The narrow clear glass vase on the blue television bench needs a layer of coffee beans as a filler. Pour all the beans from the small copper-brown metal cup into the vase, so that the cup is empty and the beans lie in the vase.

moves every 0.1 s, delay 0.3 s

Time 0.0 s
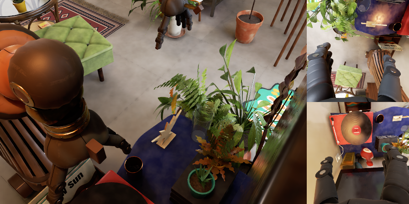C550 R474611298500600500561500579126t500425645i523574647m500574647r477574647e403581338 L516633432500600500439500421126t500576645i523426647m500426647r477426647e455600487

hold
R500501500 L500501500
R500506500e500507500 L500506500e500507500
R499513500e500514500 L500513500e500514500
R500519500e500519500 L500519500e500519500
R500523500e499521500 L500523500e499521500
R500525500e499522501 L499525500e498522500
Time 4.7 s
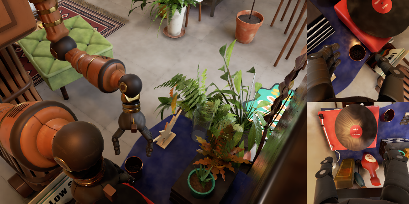C550 R474649298500600500561500579126t500425645i523574647m500574647r477574647e403618338 L483707360502583445400498494089t500554645i523447647m500447647r477447647e414658445

hold
hold
hold
L501510500t500496500i500504500m500504500r500504500
L501520499i500502500m500502500r500502500
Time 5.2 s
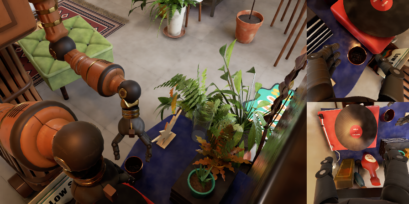C550 R474649298500600500561500579126t500425645i523574647m500574647r477574647e403618338 L483710359502582443400500496089t500554645i523447647m500447647r477447647e414658445

L501527497t500486499i500507500m500507500r500507500
L501530497t500499500i500501500m500501500r500501500
L500529497t500489500i500507500m500507500r500507500
L500524498t500503500i500500499m500500499r500501500
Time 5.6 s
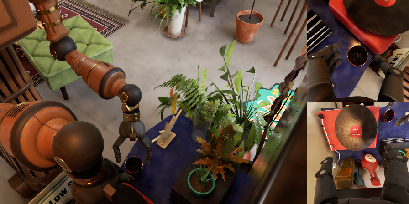C550 R474649298500600500561500579126t500425645i523574647m500574647r477574647e403618338 L483717359502582443400500496081t500550645i523450647m500450647r477450647e415658444

L500519498t500496500i500504500m500504500r500504500
L500514498t500505500i500498500m500498500r500498500
L500507499
L500502500
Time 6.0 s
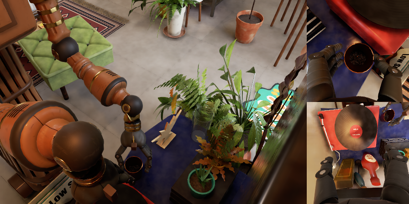C550 R474649298500600500561500579126t500425645i523574647m500574647r477574647e403618338 L483729357502582443400500496074t500546645i523454646m500454646r477454647e418657442

hold
hold
hold
hold
Lt500494500i500505500m500505500r500505500
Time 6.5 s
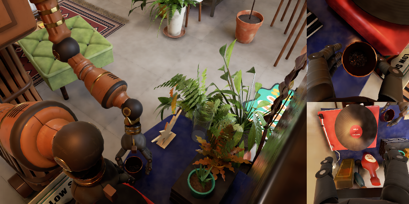C550 R474649298500600500561500579126t500425645i523574647m500574647r477574647e403618338 L483731357502582443400500496079t500549645i523453646m500453646r477453647e418657441

hold
Li500505500m500505500r500505500
Li500505500m500505500r500505500
Lt500498500i500505500m500505500r500505500
Lt500496500i500505500m500505500r500505500
Li500505500m500505500r500505500
Lt500495500i500505500m500505500r500505500
